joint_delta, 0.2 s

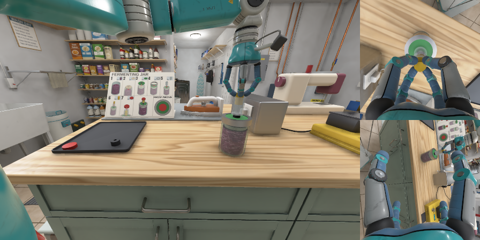R joints 31 60 10 119 -63 86 -129, 374 -255 311, 15 83 -54, 98 -5 19, 126, tips 0 -73 123, 72 0 123, 0 72 123, -72 0 123. L joints 89 41 -68 72 -83 94 -112, 545 160 201, -1 -8 -100, -95 -31 4, 17, tips 0 15 123, 14 0 123, 0 -16 123, -16 0 122. Torso joints 507. Base. Head 40 19. Camera 147 60 243, 72 61 -33, 65 -76 0

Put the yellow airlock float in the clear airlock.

L500499500500500500500485t500498499i497500499m500503499r503500499 E499500
